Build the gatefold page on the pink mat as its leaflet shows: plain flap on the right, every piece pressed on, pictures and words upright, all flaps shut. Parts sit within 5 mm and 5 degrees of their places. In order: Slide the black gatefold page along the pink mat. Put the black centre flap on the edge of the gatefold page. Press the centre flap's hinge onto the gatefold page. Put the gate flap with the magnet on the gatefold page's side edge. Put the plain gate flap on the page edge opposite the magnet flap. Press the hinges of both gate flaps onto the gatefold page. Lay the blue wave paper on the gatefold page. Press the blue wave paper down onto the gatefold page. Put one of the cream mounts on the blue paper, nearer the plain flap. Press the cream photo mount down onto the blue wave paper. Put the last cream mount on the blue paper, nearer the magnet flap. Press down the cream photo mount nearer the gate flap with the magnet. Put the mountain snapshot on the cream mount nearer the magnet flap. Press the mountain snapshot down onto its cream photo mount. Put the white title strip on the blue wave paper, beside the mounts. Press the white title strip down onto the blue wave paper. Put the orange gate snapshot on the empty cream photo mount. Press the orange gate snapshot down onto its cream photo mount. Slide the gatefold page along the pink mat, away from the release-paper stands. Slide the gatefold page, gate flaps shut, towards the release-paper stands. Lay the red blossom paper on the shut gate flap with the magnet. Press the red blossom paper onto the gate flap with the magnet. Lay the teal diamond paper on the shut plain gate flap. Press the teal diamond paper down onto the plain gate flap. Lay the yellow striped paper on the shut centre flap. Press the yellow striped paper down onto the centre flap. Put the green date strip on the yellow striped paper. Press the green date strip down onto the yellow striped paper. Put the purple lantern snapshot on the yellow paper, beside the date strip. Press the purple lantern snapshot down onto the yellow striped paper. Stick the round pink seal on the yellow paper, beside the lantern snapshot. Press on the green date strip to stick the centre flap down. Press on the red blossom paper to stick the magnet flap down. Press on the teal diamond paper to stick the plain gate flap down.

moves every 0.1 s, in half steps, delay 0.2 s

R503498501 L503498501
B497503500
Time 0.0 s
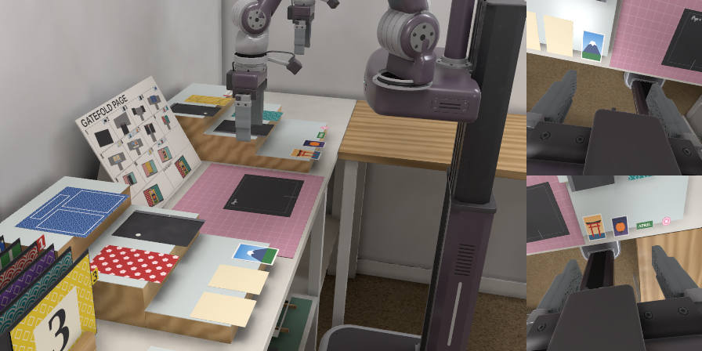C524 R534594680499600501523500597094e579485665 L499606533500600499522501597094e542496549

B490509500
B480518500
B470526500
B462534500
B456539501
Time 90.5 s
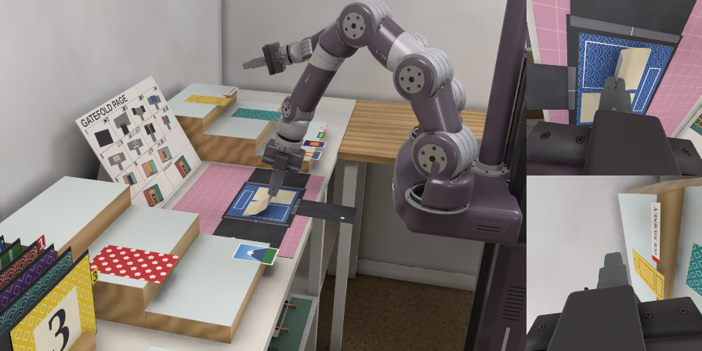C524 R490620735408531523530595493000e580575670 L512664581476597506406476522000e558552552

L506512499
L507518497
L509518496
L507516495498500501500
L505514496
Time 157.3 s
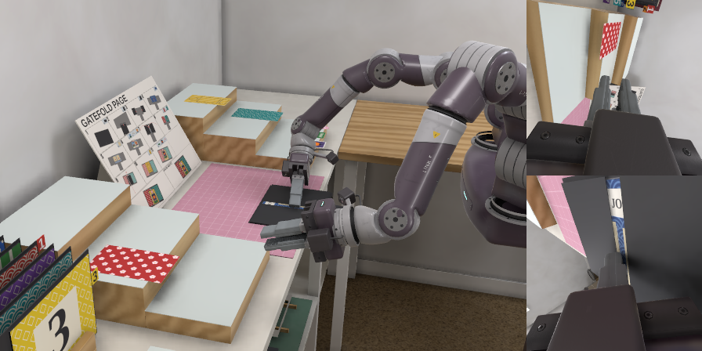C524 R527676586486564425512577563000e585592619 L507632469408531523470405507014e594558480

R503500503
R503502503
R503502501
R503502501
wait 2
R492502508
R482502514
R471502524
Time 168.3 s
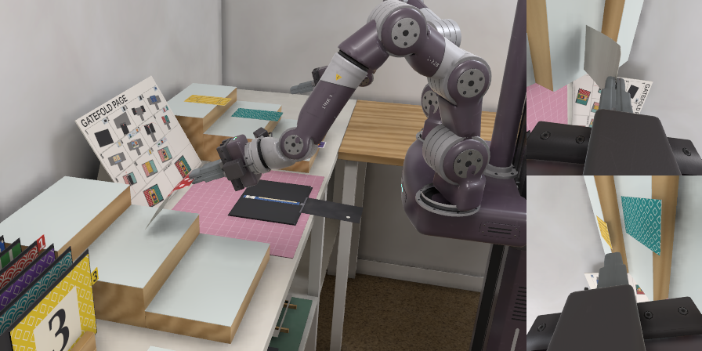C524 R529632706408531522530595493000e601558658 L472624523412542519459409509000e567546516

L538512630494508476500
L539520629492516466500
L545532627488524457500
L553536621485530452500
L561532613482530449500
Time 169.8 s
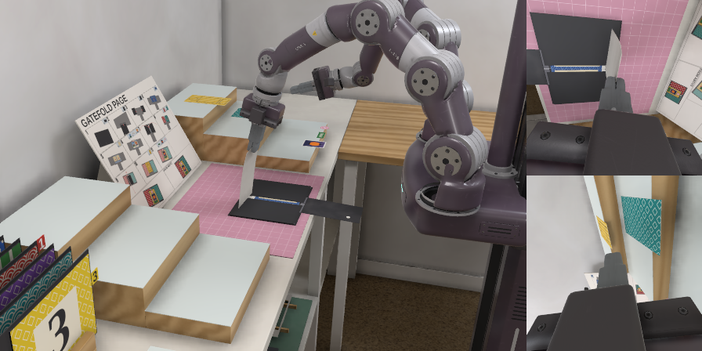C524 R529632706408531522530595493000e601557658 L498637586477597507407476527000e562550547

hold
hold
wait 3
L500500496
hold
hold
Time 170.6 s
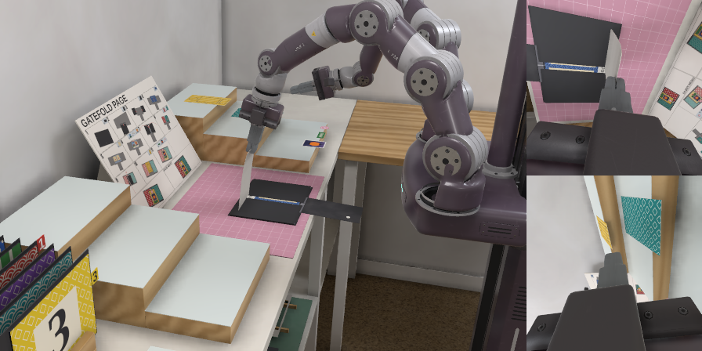C524 R529632706408531522530595493000e601557658 L498638586476597506406476523000e562550547

hold
L507514490500502500500
L513530485
L529538483
L543534483
L552536484
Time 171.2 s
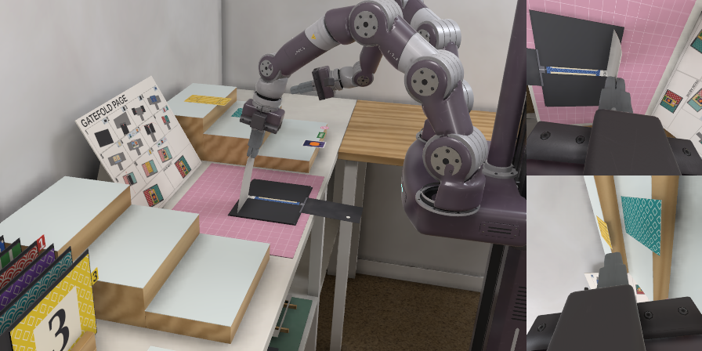C524 R529632706408531522530595493000e601557658 L500642584477597506406476524000e563550547

L552538484
L550542485
L546544486
L540546487
L535548489
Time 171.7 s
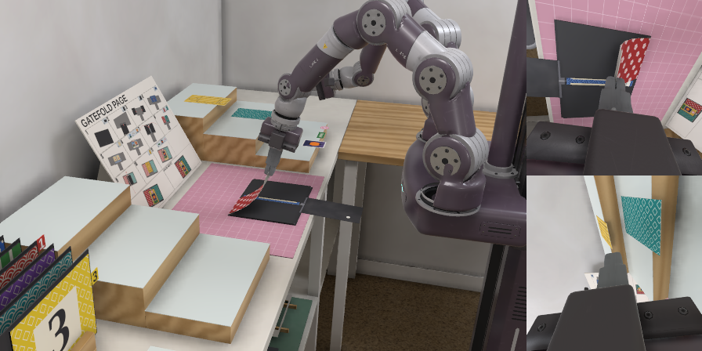C524 R529632706408531522530595493000e601558658 L512653581476597506406475524000e567550547

L528544490
L523540492
L516532493
L513526494
L509524496
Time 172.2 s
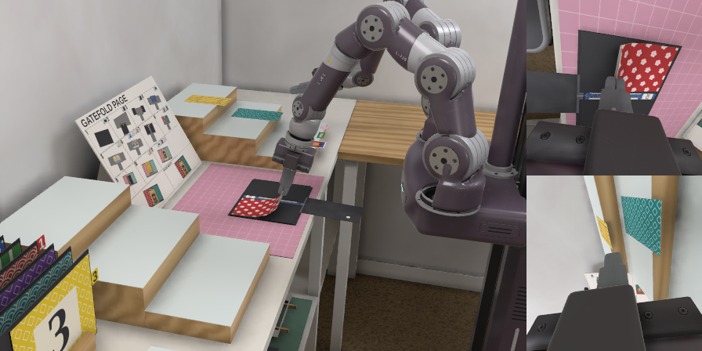C524 R529632706408531522530595493000e601557658 L520665579477597506406476524000e566554549

L505520498
L503516497
L503514497
hold
hold
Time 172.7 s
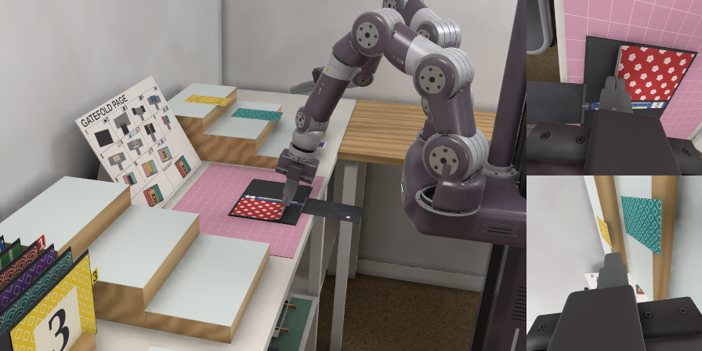C524 R529632706408531522530595493000e601557658 L521671578477597506406476524000e564557550

hold
L501498497500500500517
hold
hold
hold
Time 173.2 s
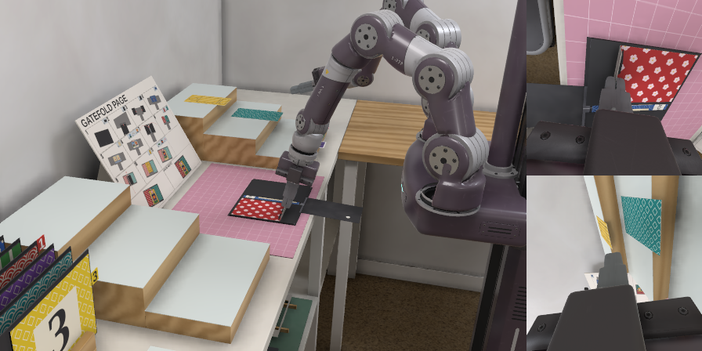C524 R529632706408531522530595493000e601557658 L521671578477597506406476524014e564557551

Re502500499 L507502497498500496500e491496509
L519506494496500486500
L525512493495500478500
L523516492493500475500
L515516495494500476500
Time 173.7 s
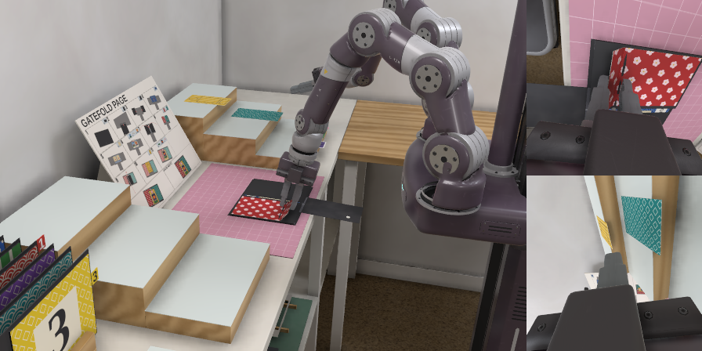C524 R529632706408531522530595493000e601558658 L523672578483598504405482525017e561557552

L509516496496500480500
L505514498499500487500
L504512498499500494500
hold
L501502497
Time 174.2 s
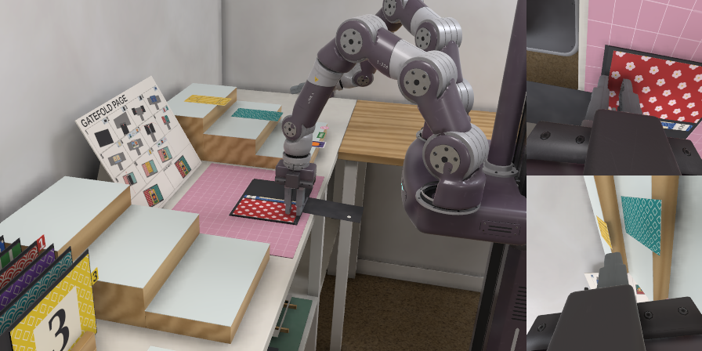C524 R529632706408531522530595493000e601558658 L526677577500600500403500525017e557561554

hold
L501502497
hold
R499508498500500500532 L501504497498500496500
R498524501501500502500 L501506497498498490500
R493550503 L502508499498498490500
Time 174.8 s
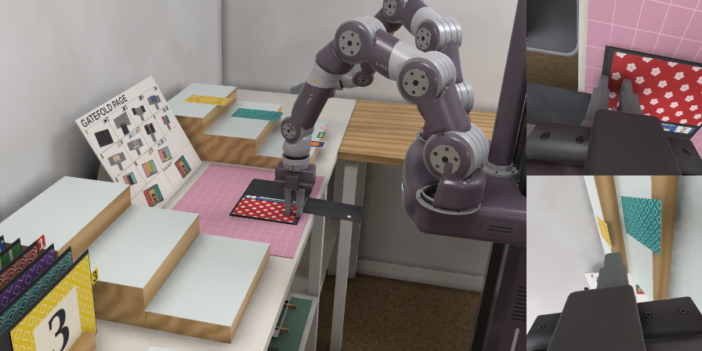C524 R529633706408531522530595493015e601558658 L526677577501600499403501525017e556562554

R485580506502502504500 L502508499499498494500
R475586509502502504500
R466572508502502504500
R464542507 L503502497
R466518506 L503490497
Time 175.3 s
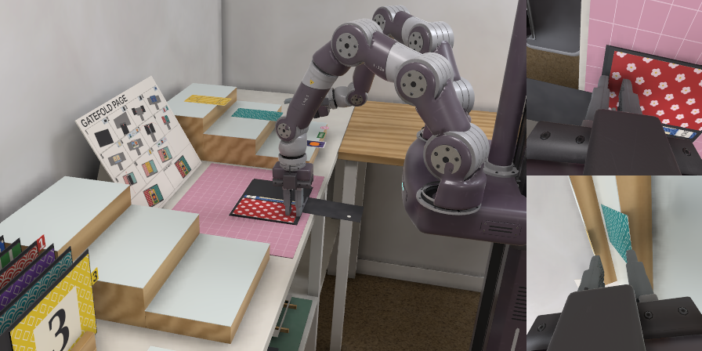C524 R524651708407528523527596493032e594574667 L526677577505600498403505524017e555563555

R472504506 L488484497
R484496503 L461486500
R493496499 L441494500
L433498501
R499498498 L447502499
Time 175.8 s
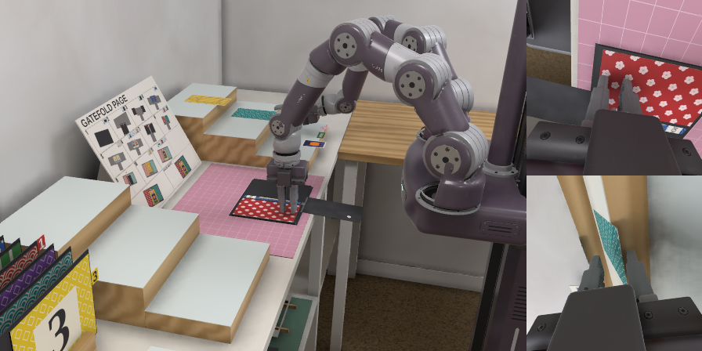C524 R517653710407528523527596493032e590578667 L519675578506600499403506524017e552564554

L475508498
L495512498
L502514499
L502510499
L502510499
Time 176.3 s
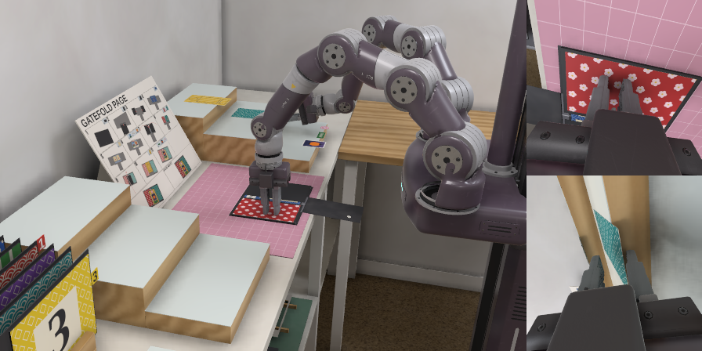C524 R517653710407528523527596493032e590578667 L512677578506600498403506524017e548568554

hold
hold
L504510498502500505500
L503510497505500517500
L503510497506500519500
L503508497502500510500
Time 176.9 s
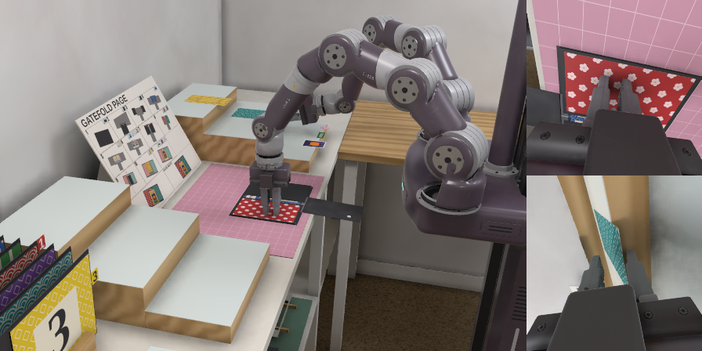C524 R517654710407528523527596493032e590578667 L512677578501600500403502524016e550566553

L504502498
L504490498
L487484501
L458486510
L438496514
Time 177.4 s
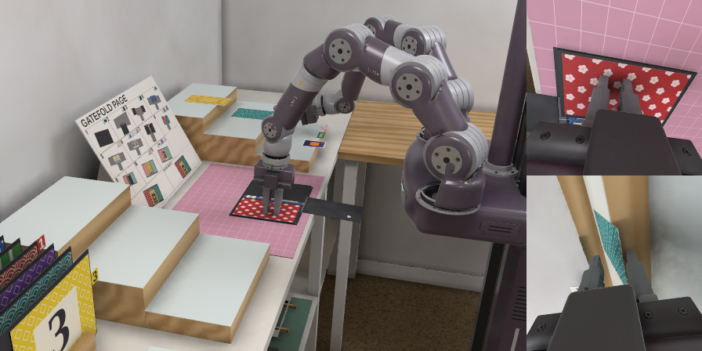C524 R517654710407528523527596493032e590578667 L511676578495600501403495524017e551564553

L428500516
L445502513
L472506506
L496510500
L501514497
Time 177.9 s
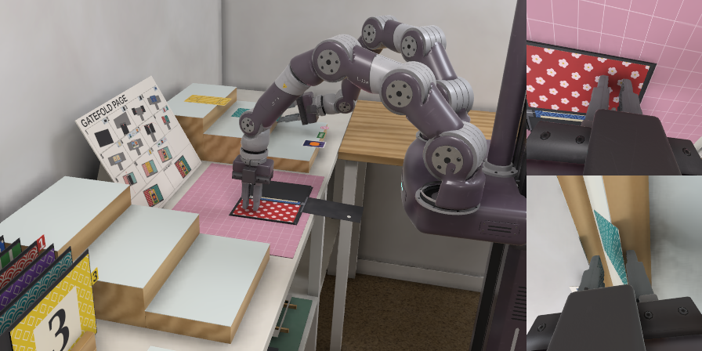C524 R517654710407528523527596493032e590578667 L497676582495600501403495524017e545572554

L501512497
hold
hold
hold
L501510497499500494500
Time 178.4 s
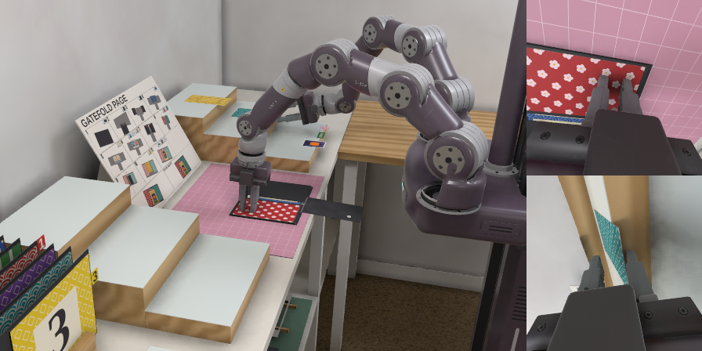C524 R517653710407528523527596493032e590578667 L497677582495600501403495524018e544573554

L501510497496500482500
L501508497496500480500
hold
L503498497502500504500
L503478497505500517500
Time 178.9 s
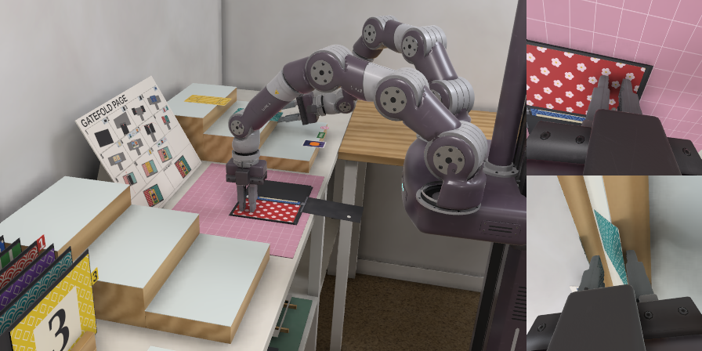C524 R517654710407528523527596493032e590578667 L496677582505600498403506524017e541578555

L500462496507506521500
L499458492505514515500
L495462483504524514500
L486458473506532519500
L477466467513526529500
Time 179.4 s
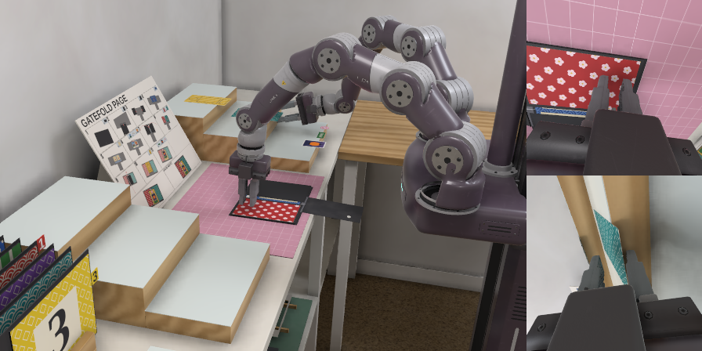C524 R517653710407528523527596493032e590578667 L496670581493600503405492530017e547567551

L470480461518512540500
L471492458518498540500
L475494463515492535500
L479494468513492529500
L483494471514492527500
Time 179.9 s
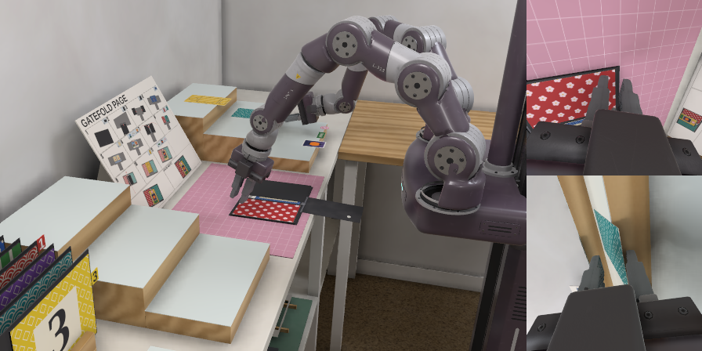C524 R517653710407528523527596493032e590578667 L489664572465592516417461539017e552559542

L478486455515488535500
L474476435516484546500
L474466417516482552500
L479458409517480554500
L499460418514488546500
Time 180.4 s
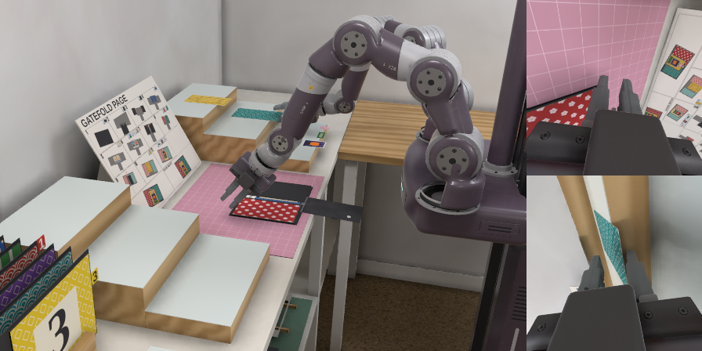C524 R517654710407528523527596493032e590578667 L484661560435573522431432524017e554558535

L525466439511504535500
Re498500501 L555478471506526519500e531504451
L580490498501544508500
L594498515498556501500
L598498520499562498500
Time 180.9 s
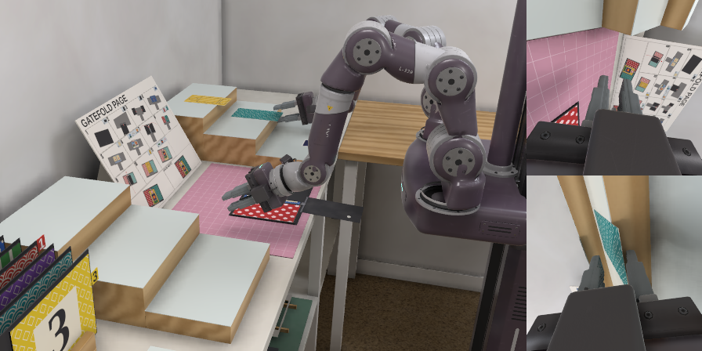C524 R517654710407528523527596493032e590578667 L490653546419548534456412519017e559559523

L600502519498564496500
L602502518498564496500
L604500518499564498500
L605500515499564498500
L604500513498562496500
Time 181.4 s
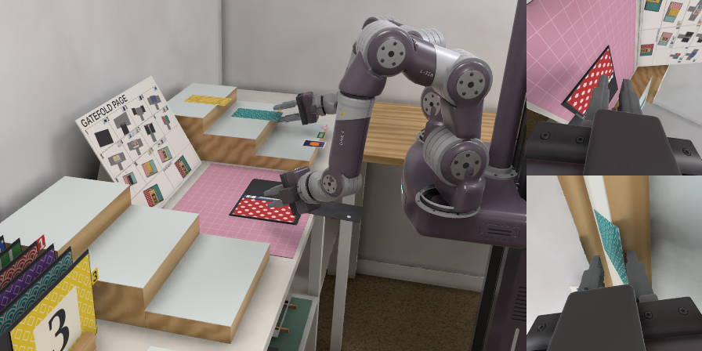C524 R517654710407528523527596493032e590578667 L516652552448550570471413540017e561556512

L603500511498560496500
L586502508497550499500
L563502505497538499500
L538502501499524498500
hold
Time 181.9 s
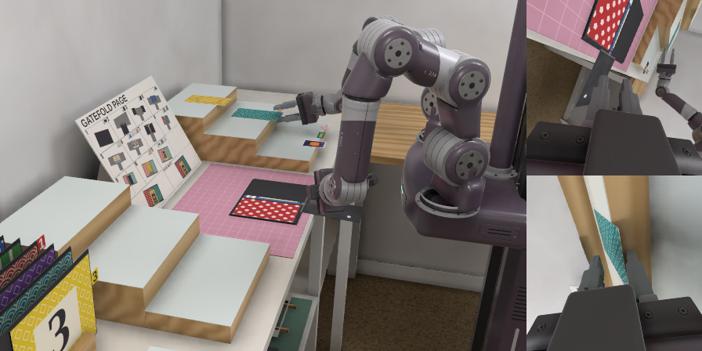C524 R517654710407528523527596493032e590578667 L541652555487551585493414550017e561555508

hold
hold
hold
hold
hold
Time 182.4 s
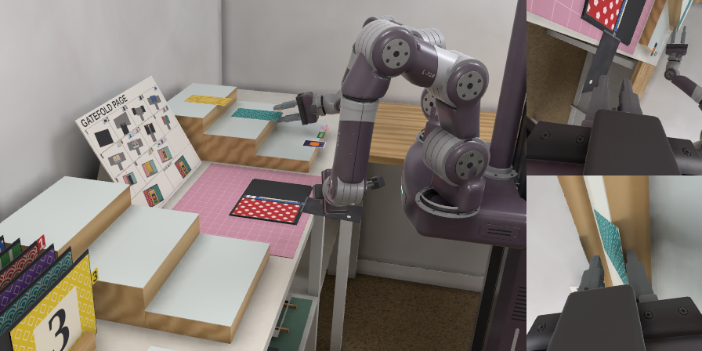C524 R517654710407528523527596493032e590578667 L544653555494551586496414551017e560555508

R500498496
L502498499
hold
hold
R502496499500500500468
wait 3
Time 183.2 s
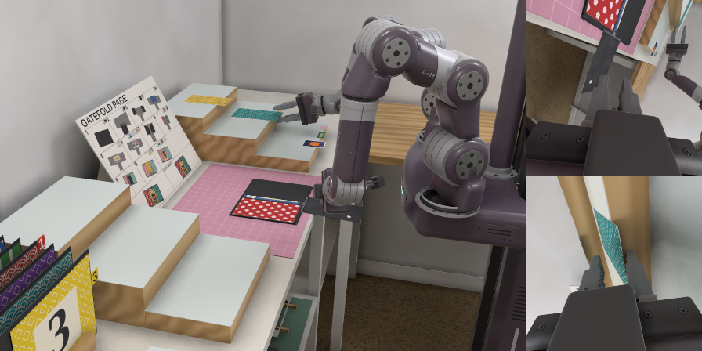C524 R517653710407528523527596493004e590578667 L544653555494551586496414551017e560555508

hold
R499494498
R497490499
R494478501
R487466501
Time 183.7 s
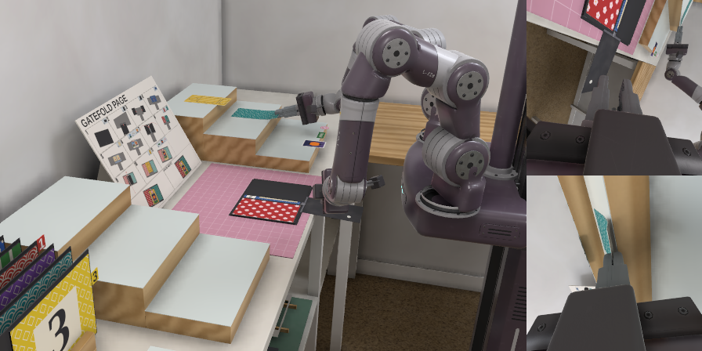C524 R517653710407528523527596494000e590577667 L544653555494551586496414551017e560555508

R482452504
R480438504
R483420501
R488416499 L505498496
R507418486
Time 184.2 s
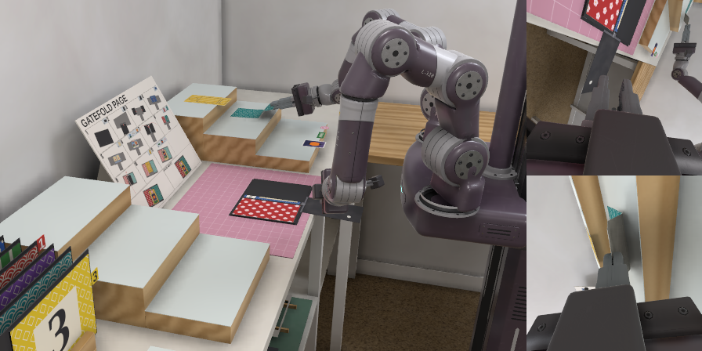C524 R513643711407529523528596493000e590569663 L543653556494551586496414551017e560555508

R533422466
R532446438499500498500
R511472410497500493500
R488488387497500488500
R474496376496500486500
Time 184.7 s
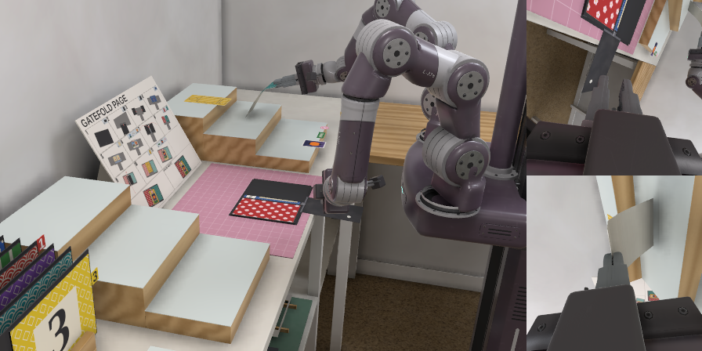C524 R516625702407529524528596493000e595554650 L544652555494551586496414551017e560555508

R469496370496500486500
R471498369495500485500
R471498371495500485500
R471498369495500485500
R470504371496498482500
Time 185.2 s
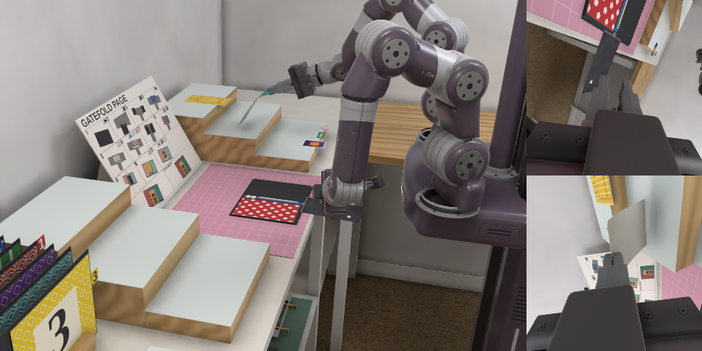C524 R509624670412541524539591489000e594545630 L544653555494551586496414551017e560555508

R471510379494494476500
R479522389491490465500
R490534402489484455500
R500536410487480447500
R511532421488482442500
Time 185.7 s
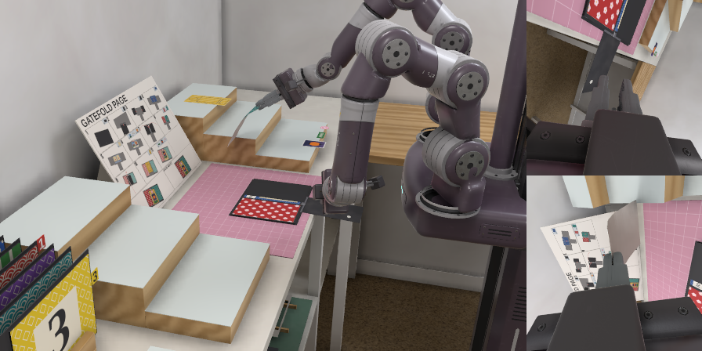C524 R502628639423561519560579486000e593542617 L544653555494551586496414551017e560555508

R522524425490484439500
R528514429493484440500
R526510445493494449500
R515510465494510461500
R504512485497520477500
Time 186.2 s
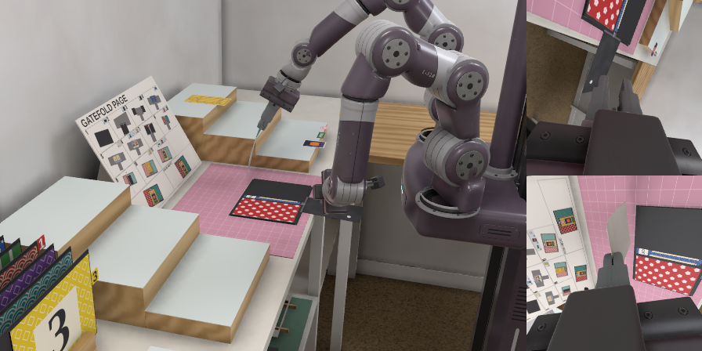C524 R506635619462593504592538492000e585544612 L544653555494551586496414551017e560555508

R497512497498522490500
R495508502499516498500
hold
hold
hold
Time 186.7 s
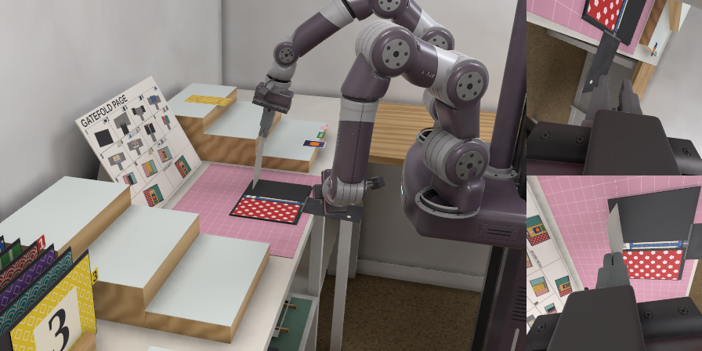C524 R506638616477597505594524477000e579547611 L544653555494551586496414551017e560555508

hold
hold
R502500504
hold
hold
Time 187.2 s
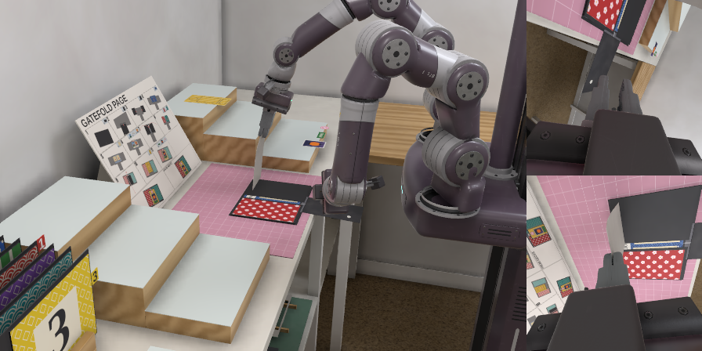C524 R506638616476597506594524478000e579547611 L544653555494551586496414551017e560555508

R504500500500502500500
R508514499
R515530495500504500500
R531538491
R547538488
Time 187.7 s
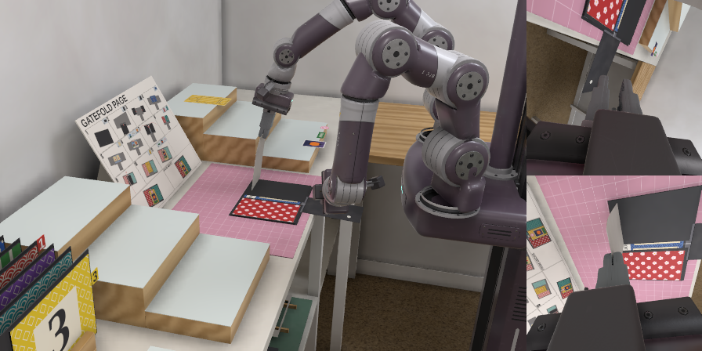C524 R506640616477597506594524476000e579548611 L544653555494551586496414551017e560555508

R553538487
R553538487
R550540489
R547544488
R542546490
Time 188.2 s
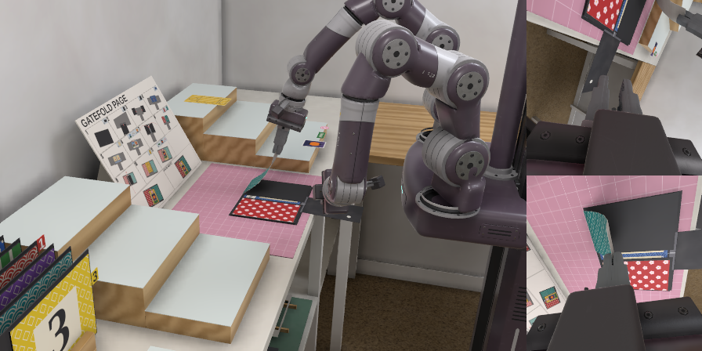C524 R518651613476597506594524475000e582547610 L544653555494551586496414551017e560555508

R536546493
R530544493
R524540494
R516534497
R513528499
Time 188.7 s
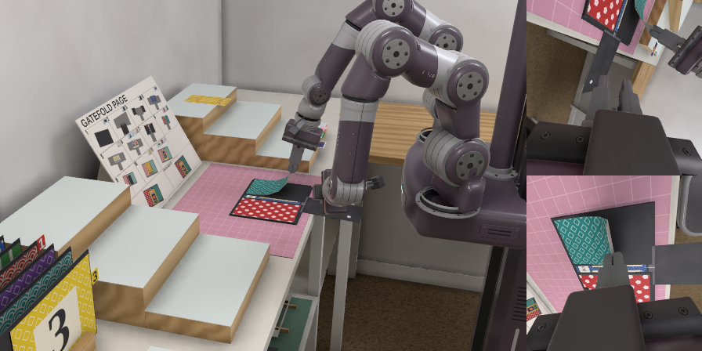C524 R527663610477597506594524476000e580551608 L544653555494551586496414551017e560555508

R511522500
R508520499
R504516500
R504512500
R503506501
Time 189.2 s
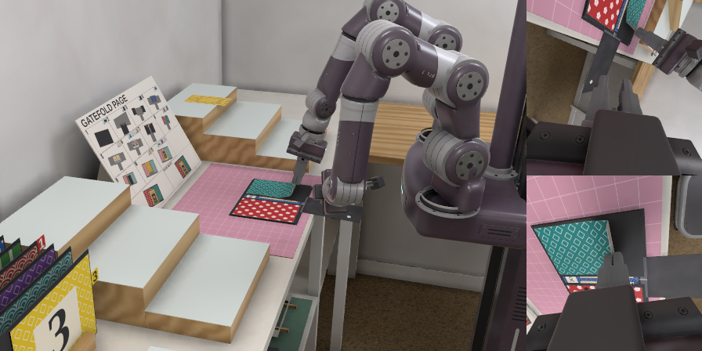C524 R529670610477597506594524475000e577555608 L544653555494551586496414551017e560555508

hold
hold
R502498499502500499517
hold
hold
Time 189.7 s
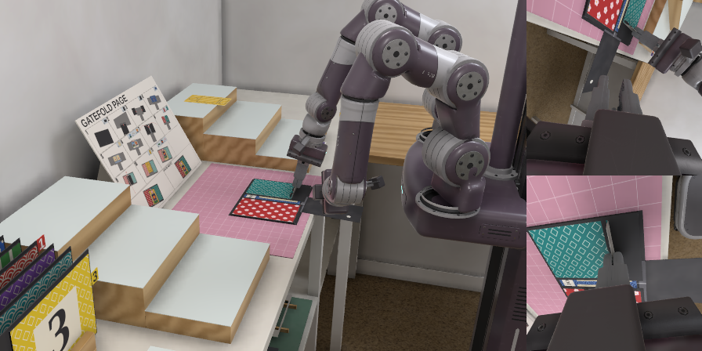C524 R529672610477597506594524476000e577555608 L544653555494551586496414551017e560555508

hold
hold
hold
R504500500
R514504498497500493500e481494502 Le502500499
